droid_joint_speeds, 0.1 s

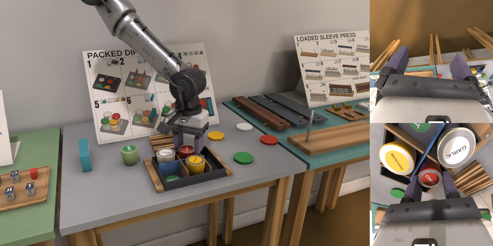R joints -13 41 -61 94 8 -52 -92, 99 -248 853, 0 0 -100, -42 -91 0, 47. L joints 17 22 -36 97 28 -97 36, 440 179 1056, 0 0 -100, 0 -100 0, 94. Torso joints 688. Base. Camera 760 -262 1231, -91 1 -42, 1 100 -1

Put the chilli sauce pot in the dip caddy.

[0.00, 0.00, 0.00, 0.00, 0.00, 0.00, 0.00, 0.34, 0.00, 0.00, 0.00, 0.00, 0.00, 0.00, 0.00, 0.00, 0.000, 0.000, 0.000, 0.00]
